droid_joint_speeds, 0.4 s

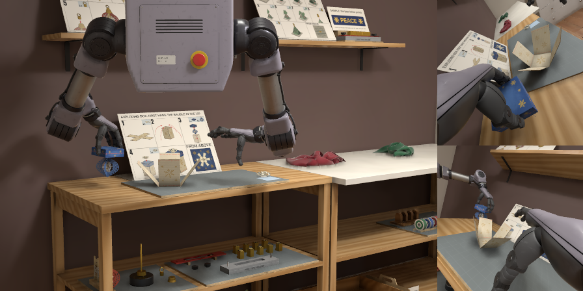R joints 24 13 57 -93 75 104, 564 -133 139, 4 63 -77, 51 65 56, 96, tips 15 -37 107, 29 132 105, 5 134 105, -19 133 102, -44 123 85. L joints 28 27 71 -127 78 128, 583 297 147, 0 0 -100, -72 69 0, 83, tips 15 -1 125, 25 -101 126, 5 -98 126, -15 -98 122, -38 -94 107. Torso joints 590. Base. Camera -1779 -70 443, 99 -2 -12, -2 -100 0

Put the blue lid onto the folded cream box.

[0.04, -0.05, -0.09, -0.12, -0.15, 0.68, 0.00, 0.000, 0.000, 0.000, 0.000, 0.000, 0.000, 0.000, 0.000, 0.000, 0.000, 0.000, 0.000, 0.000, 0.000, 0.000, -0.07, -0.23, 0.12, -0.42, -0.07, 0.12, 0.29, 0.000, 0.000, 0.000, 0.000, 0.000, 0.000, 0.000, 0.000, 0.000, 0.000, -0.002, 0.001, 0.000, 0.000, 0.000, 0.000, 0.000, 0.000, 0.000]
